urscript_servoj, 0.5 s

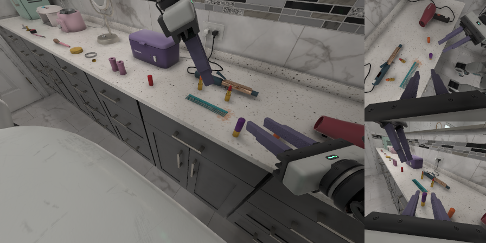R joints 16 3 -24 138 -150 82 -6, 440 32 119, 60 72 -36, 77 -64 0, 38. L joints -41 121 63 111 -58 71 -8, 449 196 197, 25 -37 -89, -82 -57 0, 38. Torso joints 288. Camera 134 46 396, 55 40 -74, 59 -81 0
servoj([0.2800, 0.0528, -0.4121, 2.4126, -2.6257, 1.4299, -0.1017]) # right
rq_move(180) # right
servoj([-0.7085, 2.1090, 1.1033, 1.9335, -1.0164, 1.2414, -0.1366]) # left
rq_move(180) # left
set_torso([0.288])

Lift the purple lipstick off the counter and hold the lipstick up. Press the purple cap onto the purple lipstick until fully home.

halt
